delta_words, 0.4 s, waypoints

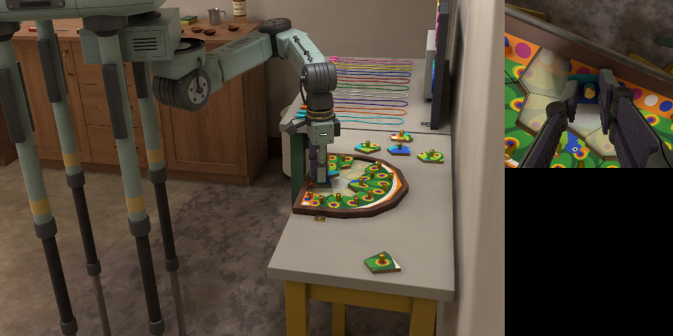R 133 668 1317, 0 100 0, -10 0 99, 21. Base. Camera 707, -2 44 90, 100 5 0

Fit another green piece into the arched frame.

R up 6 tipaway 0 open 2 B500500500
